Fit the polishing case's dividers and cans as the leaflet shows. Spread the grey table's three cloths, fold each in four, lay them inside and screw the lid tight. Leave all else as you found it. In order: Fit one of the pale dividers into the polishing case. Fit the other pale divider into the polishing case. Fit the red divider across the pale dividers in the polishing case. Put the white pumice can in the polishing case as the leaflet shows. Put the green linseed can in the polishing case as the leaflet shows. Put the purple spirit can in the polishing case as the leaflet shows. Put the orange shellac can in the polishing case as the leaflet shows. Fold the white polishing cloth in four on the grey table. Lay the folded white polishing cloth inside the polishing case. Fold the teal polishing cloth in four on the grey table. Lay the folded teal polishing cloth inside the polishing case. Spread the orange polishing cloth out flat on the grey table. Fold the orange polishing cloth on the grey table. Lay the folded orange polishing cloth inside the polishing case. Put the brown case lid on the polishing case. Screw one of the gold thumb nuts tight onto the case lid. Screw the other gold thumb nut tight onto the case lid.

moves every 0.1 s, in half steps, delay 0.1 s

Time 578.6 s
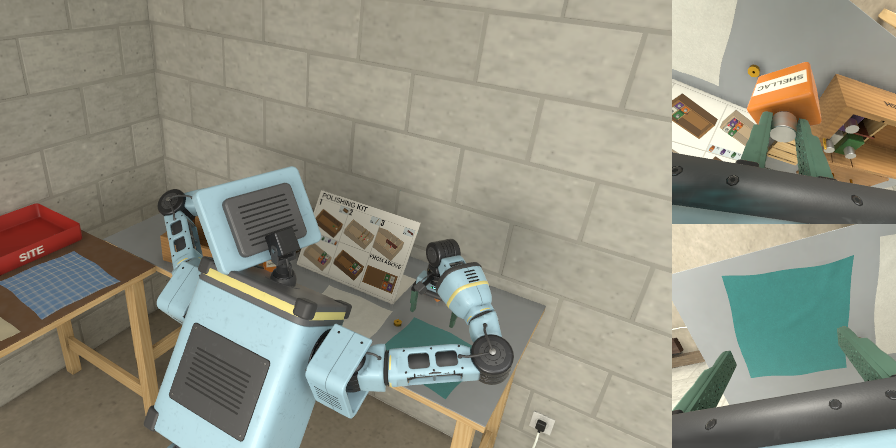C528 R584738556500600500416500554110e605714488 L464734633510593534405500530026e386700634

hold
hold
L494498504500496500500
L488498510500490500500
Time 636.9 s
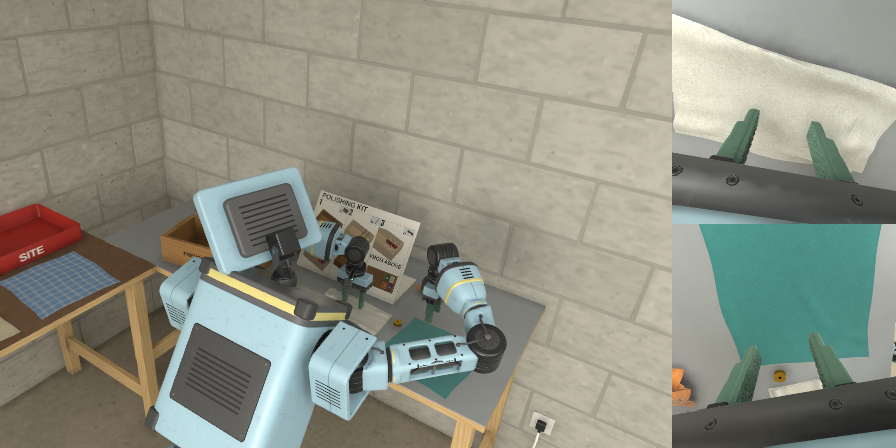C528 R589753578500600500446500416052e606720505 L532779620500600500416500554053e456716636

L500506500
hold
hold
L500504500
L500506502
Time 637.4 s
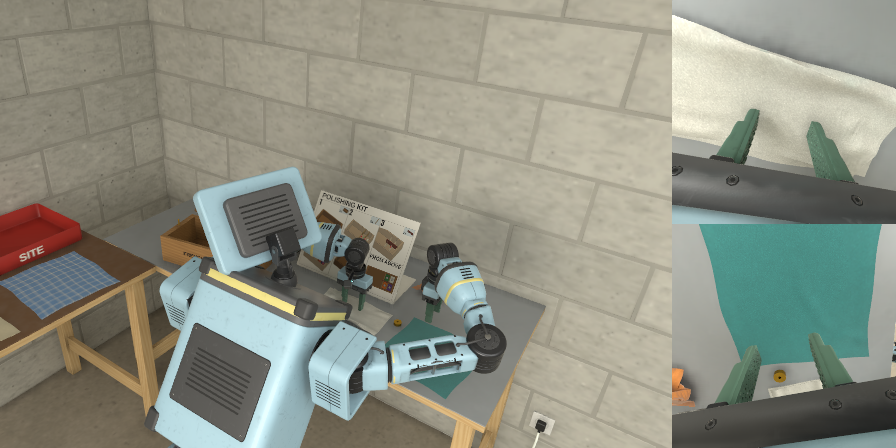C528 R589753578500600500446500416052e606720505 L532779620500600500416500554053e456717636

L498510502
L498512502
L500512500
L500510500
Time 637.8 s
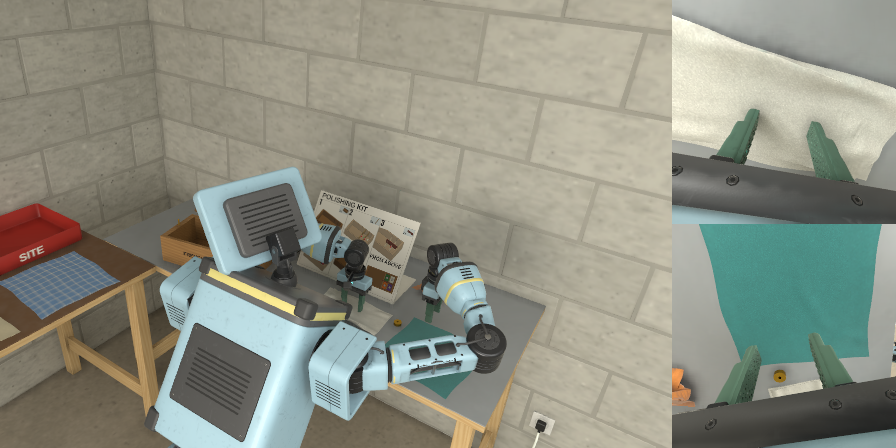C528 R589753578500600500446500416052e606720505 L531782620500600500416500554053e456718636

L500508500
L500506500
L500506500
L500506500500500500497
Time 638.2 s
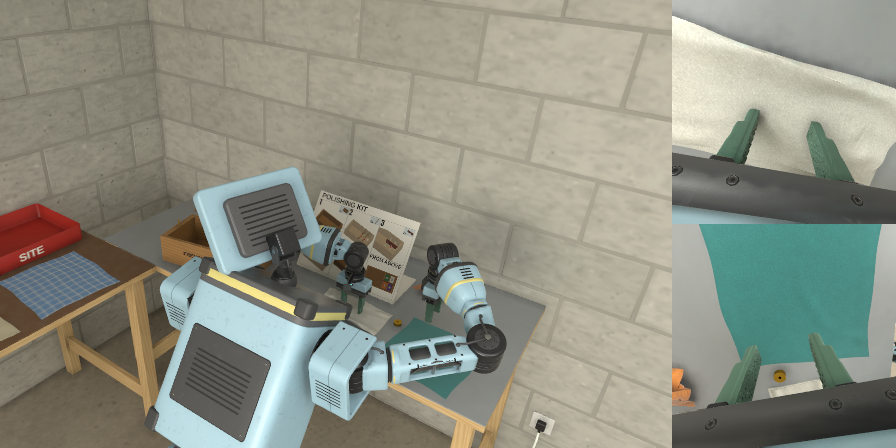C528 R589753578500600500446500416052e606720505 L531783620500600500416500554053e456719636

L500508500
hold
hold
L500508500498500500497
Le500498500
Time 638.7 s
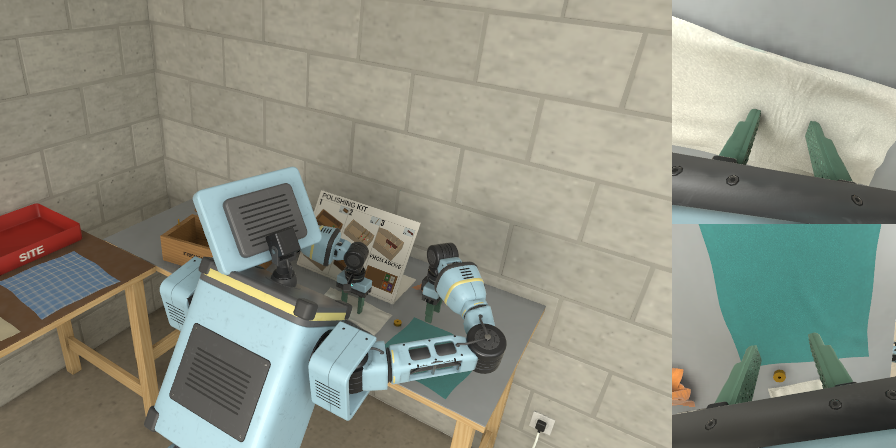C528 R589753578500600500446500416052e606720505 L531783620500600501416500554047e456719636

L500508500500500500497
hold
L500508500500500500497
hold
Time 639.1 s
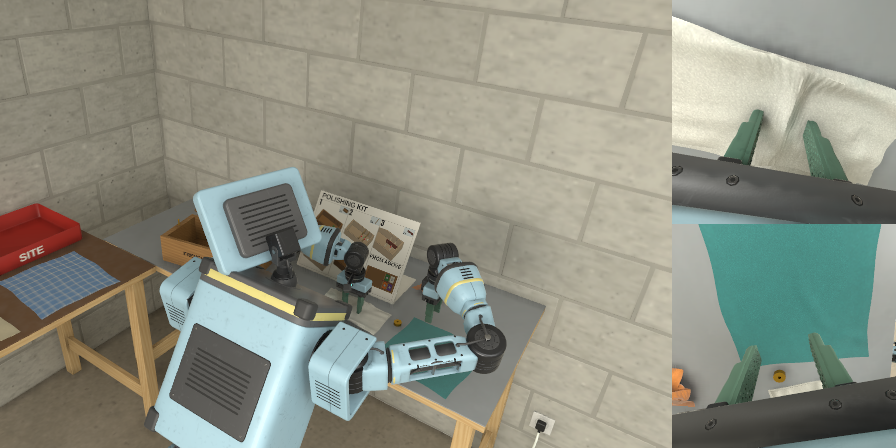C528 R589753578500600500446500416052e606720505 L531783620500600501416500554042e456718636

L500508500500500500497
hold
L500508500498500500497
hold
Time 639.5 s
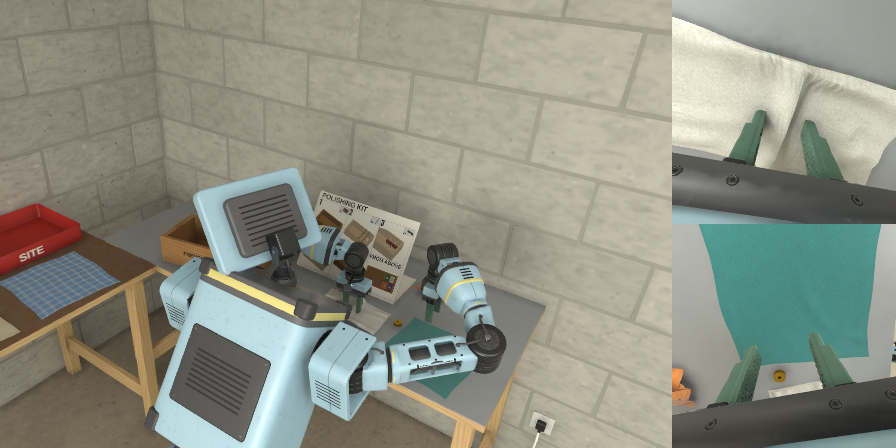C528 R589753578500600500446500416052e606720505 L531783620500600501415500553037e456718636

L500508500500500500497
hold
L500508500500500500497
hold
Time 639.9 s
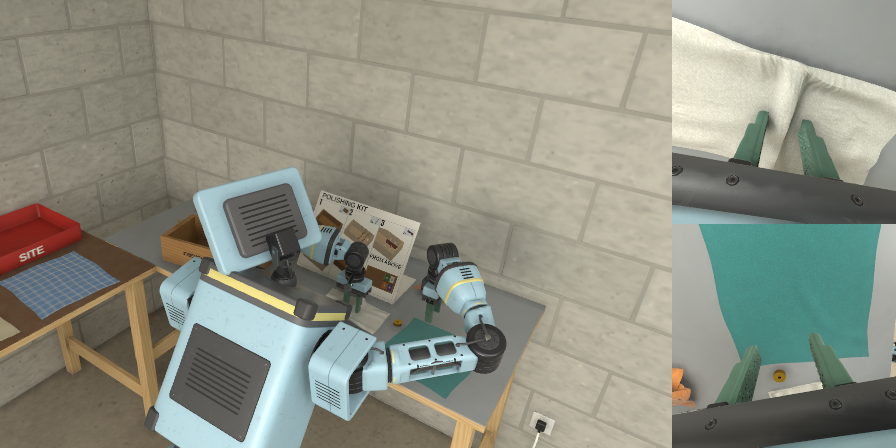C528 R589753578500600500446500416052e606720505 L531783620500600500415500553031e456718636

L500508500500500500497
hold
L500508500500500500497
hold
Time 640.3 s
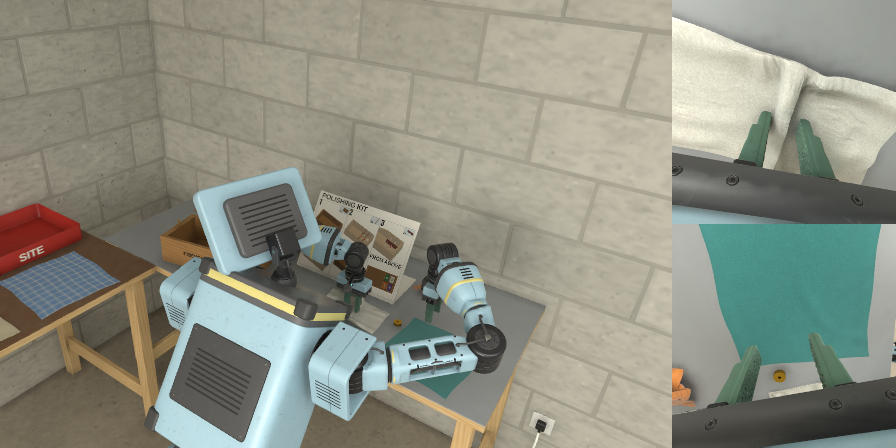C528 R589753578500600500446500416052e606720505 L531783620500600501415500553026e456718636

L500508500498500502497
hold
L500508500500500500497
hold
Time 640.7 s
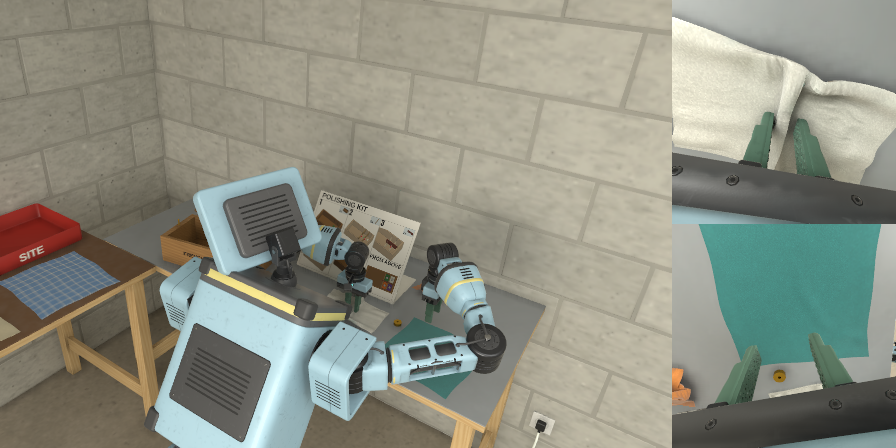C528 R589753578500600500446500416052e606720505 L532783620500600500415500553021e457718636

L498508500500502500497
hold
L498508500500500500497
hold
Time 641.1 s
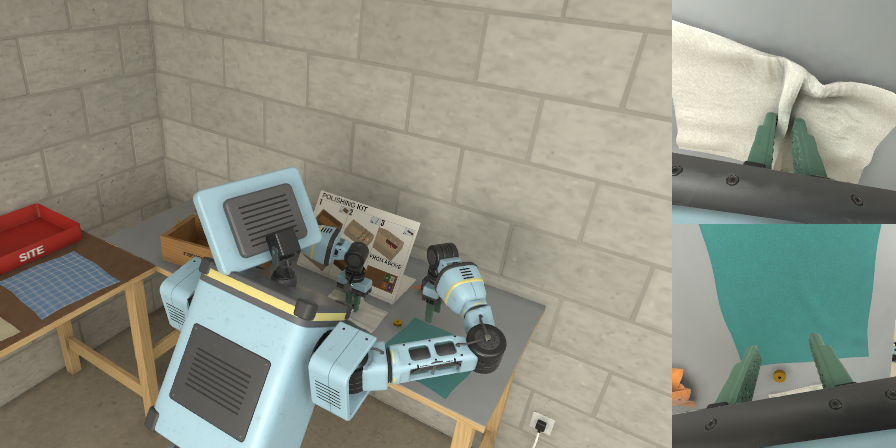C528 R589753578500600500446500416052e606720505 L531783620500600500416500554016e456718636

L500508500500500500497
hold
L500508498500500502497
hold
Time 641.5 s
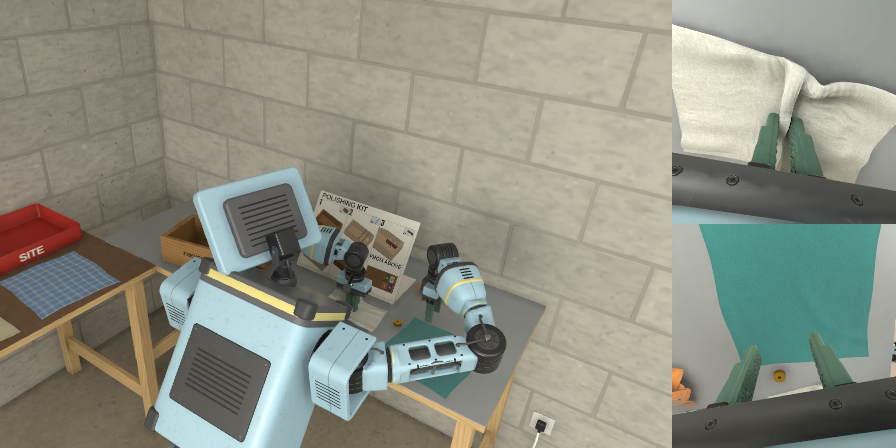C528 R589753578500600500446500416052e606720505 L531783620500600500415500553011e456718636

L500508500500500500497
hold
L498508500498500500497
hold
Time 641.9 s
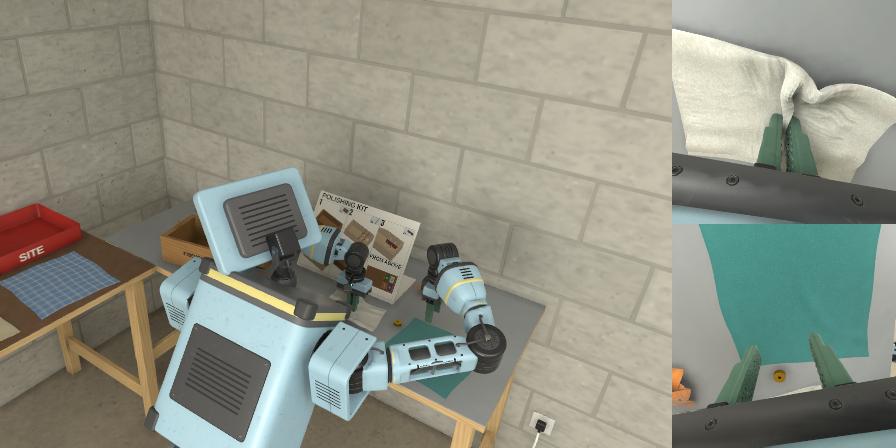C528 R589753578500600500446500416052e606720505 L531783620500600500415500553003e456718636

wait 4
L500504500
L500500500
L500492500
L500484500
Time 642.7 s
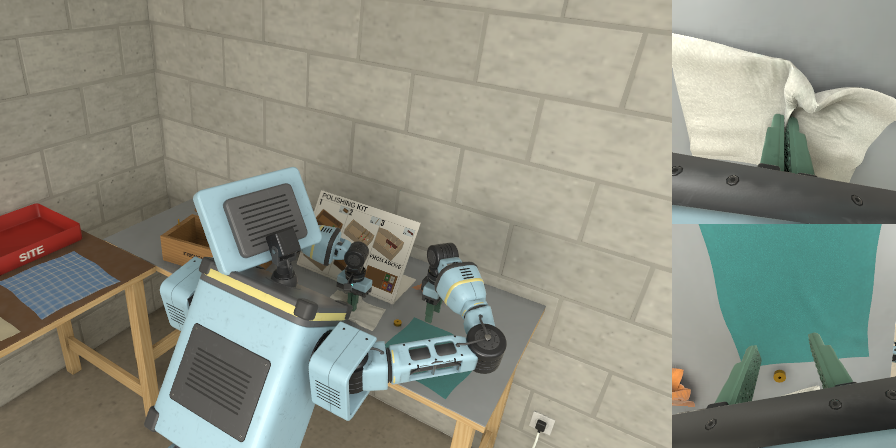C528 R589753578500600500446500416052e606720505 L531782620500600500415500553003e456718636

L500474500
L500470500
L498466500
L498464500
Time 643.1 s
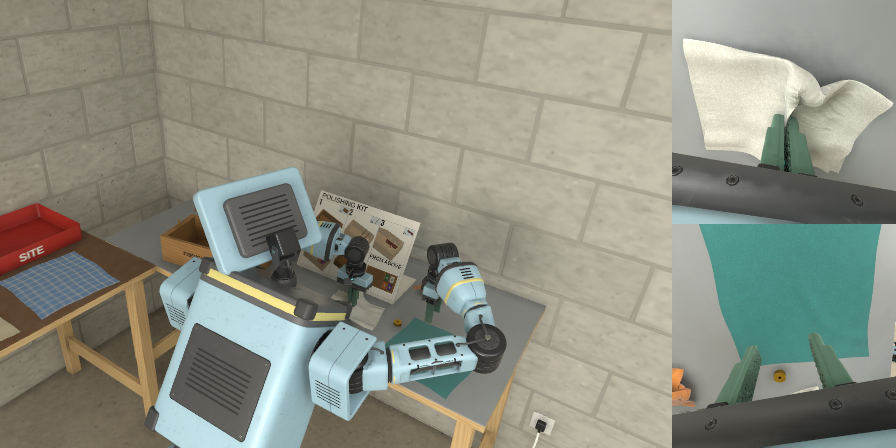C528 R589753578500600500446500416052e606720505 L531776620500600500415500553003e456715636

L500464498
L500464498e500474494
L500464500
L500464500
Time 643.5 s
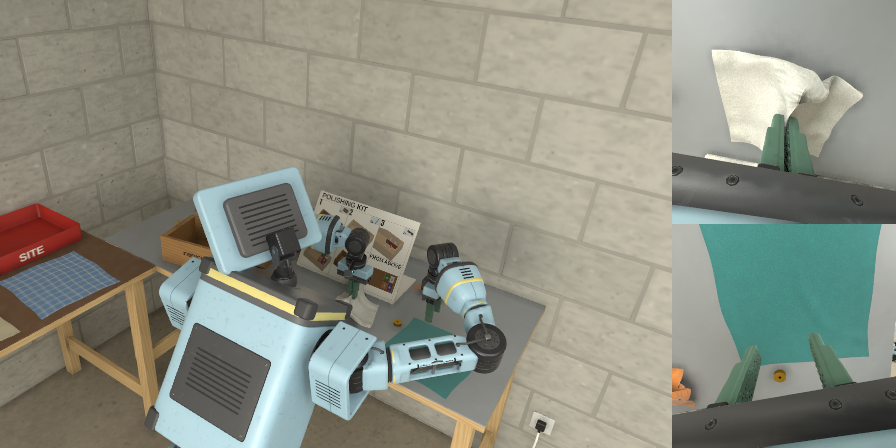C528 R589753578500600500446500416052e606720505 L531768620500600500415500553003e455710635

L500466500
L500464500
L500464498
L500464498
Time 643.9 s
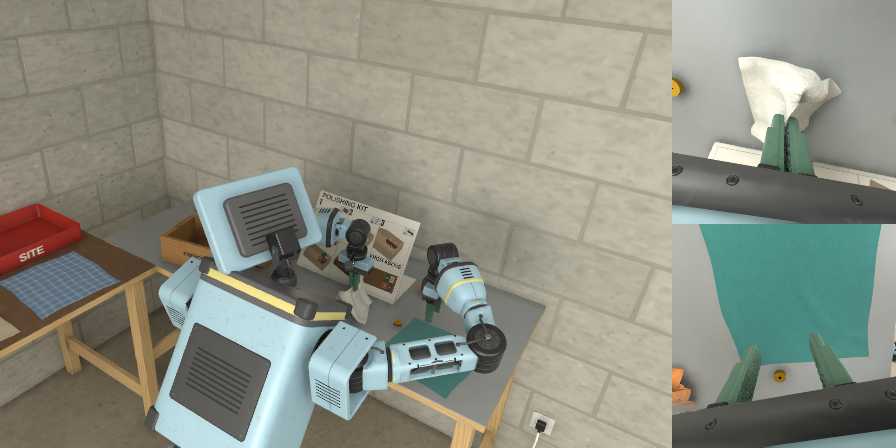C528 R589753578500600500446500416052e606720505 L531760620500600500415500553003e455707634

L500464500
L500464500
L500464500
L500464498
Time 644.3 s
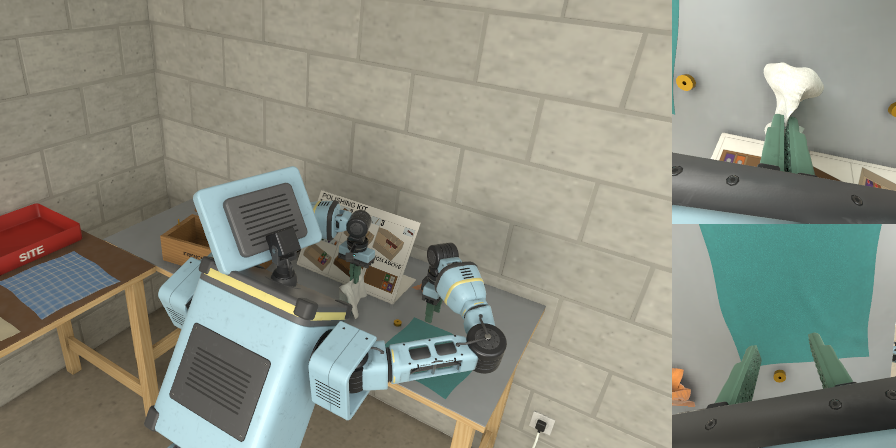C528 R589753578500600500446500416052e606720505 L531752619500600500415500553003e455704633

L500468500e498480492
L500472500
L498482500
L500492500
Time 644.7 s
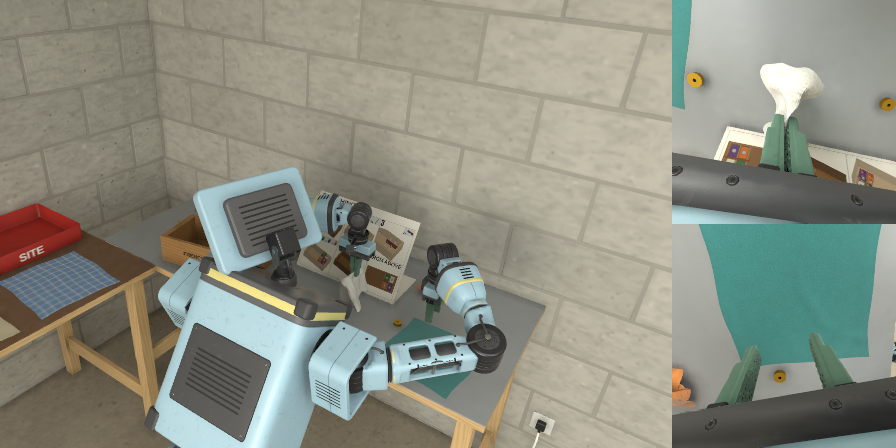C528 R589753578500600500446500416052e606720505 L531746619500600500415500553003e455700631

L500498502
hold
hold
hold
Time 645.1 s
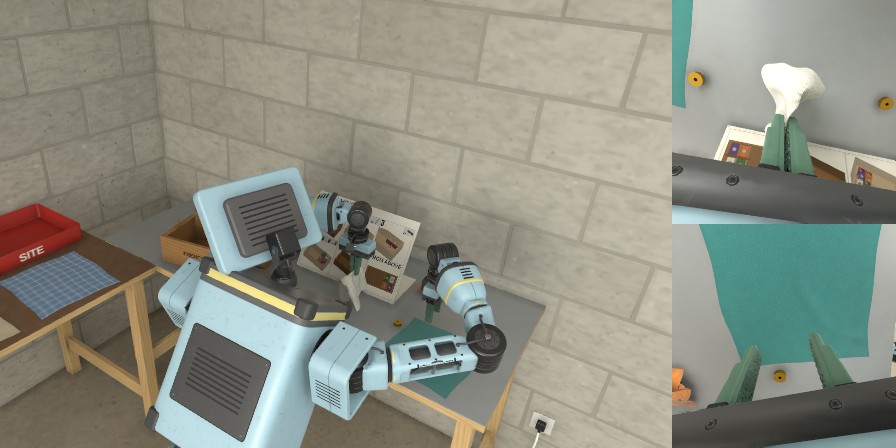C528 R589753578500600500446500416052e606720505 L531746619500600500415500553003e455700631

hold
hold
hold
hold
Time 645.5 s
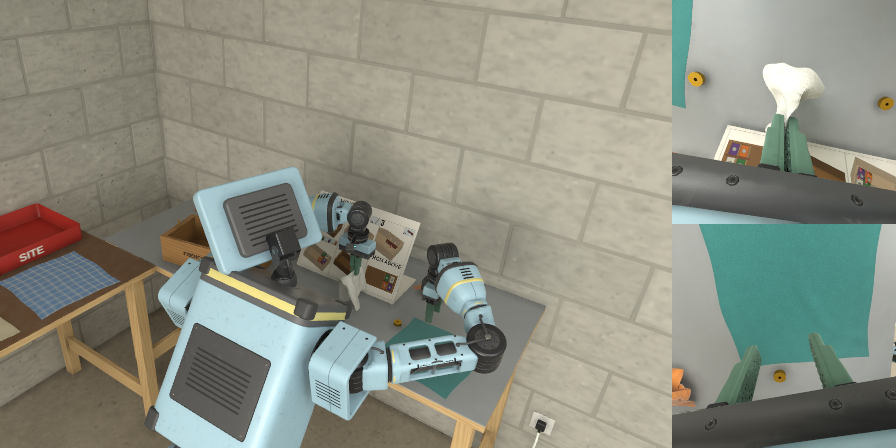C528 R589753578500600500446500416052e606720505 L531746619500600500415500553003e455700631

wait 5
L496502502
L492502504
L484504510
L478508513
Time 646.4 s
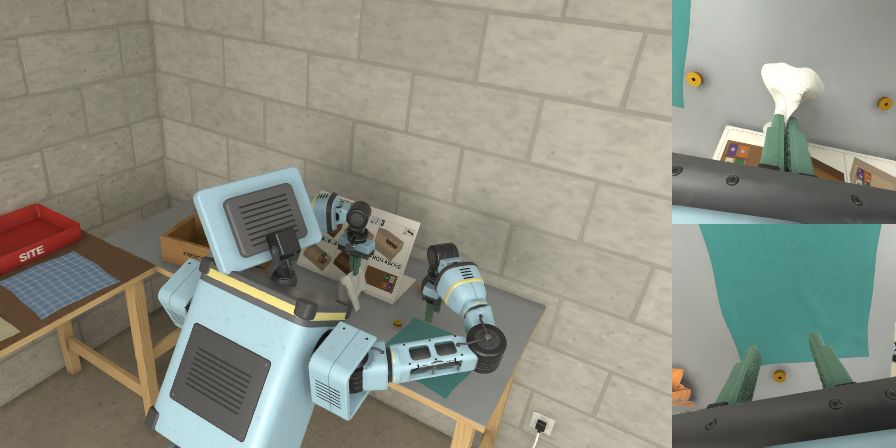C528 R589753578500600500446500416052e606720505 L530746620500600500415500553003e453701632

L476510513
L476508515
L476508515
L476510513
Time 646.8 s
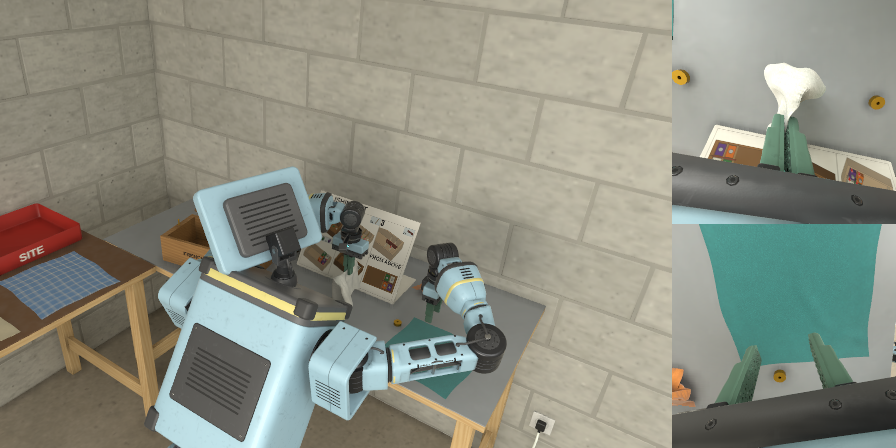C528 R589753578500600500446500416052e606720505 L525748624500600500415500553003e448702636

L484512510
L492516504
L502518498e502502500
L510520492
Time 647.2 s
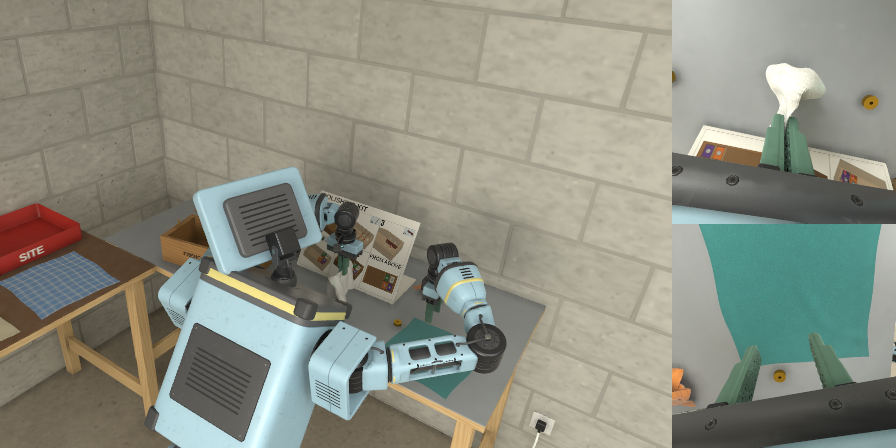C528 R589753578500600500446500416052e606720505 L521751625500600500415500553003e446703637

L516518490
L516518490
L518518488
L518516488
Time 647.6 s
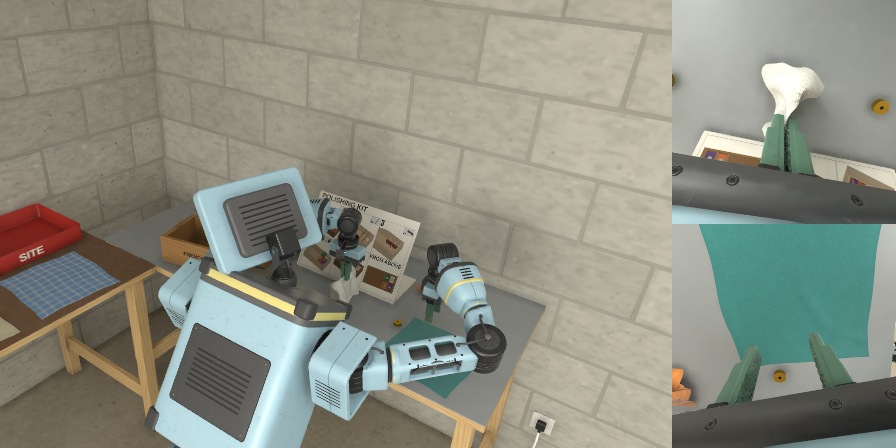C528 R589753578500600500446500416052e606720505 L525756623500600500415500553003e449705636

L520514489
L520512487
L520512487
L520514489
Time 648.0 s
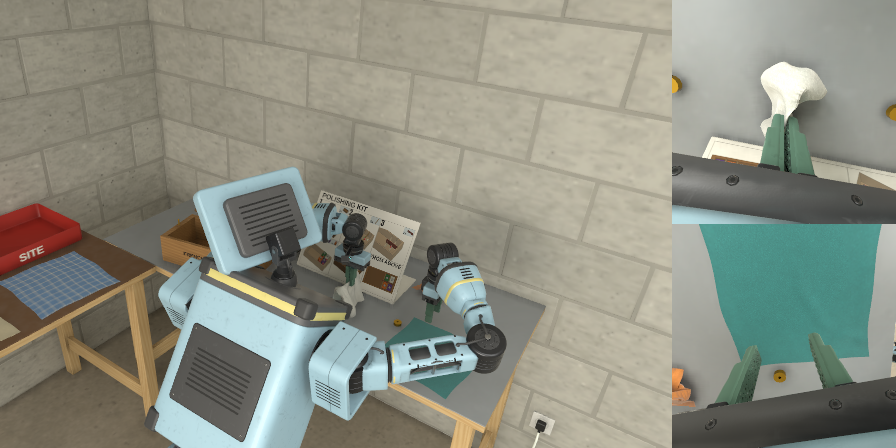C528 R589753578500600500446500416052e606720505 L529758620500600500415500553003e454707634

L520514489
L518514488
L518516488
L518518488
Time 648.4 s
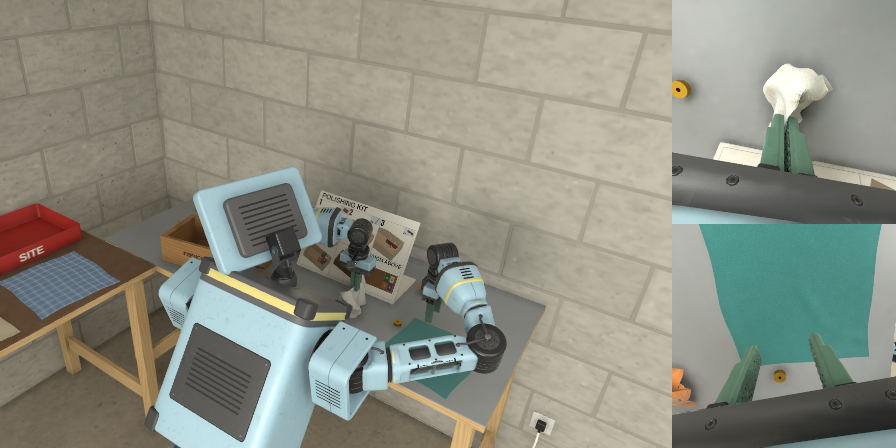C528 R589753578500600500446500416052e606720505 L533762618500600500415500553003e458709633

L518516488e518504490
L518516488e520500489
L518516488
L516518488
